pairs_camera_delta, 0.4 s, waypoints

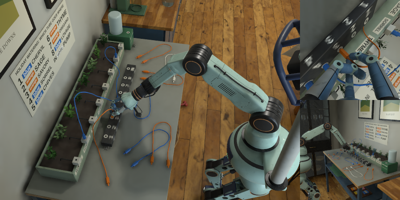R -197 67 1473, -79 56 23, -50 -40 -77, 13, tips 0 27 105, 8 2 142, -9 2 143. Base. Camera 2072, 1 -64 -77

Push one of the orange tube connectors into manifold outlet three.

position x=-3 y=+5 z=+5 rotation rx=+0.0 ry=+0.1 rz=-0.1 grip=-13 thumb thumb_x=+0 thumb_y=-1 thumb_z=-1 index index_x=-13 index_y=-4 index_z=-8 middle middle_x=+14 middle_y=-3 middle_z=-8
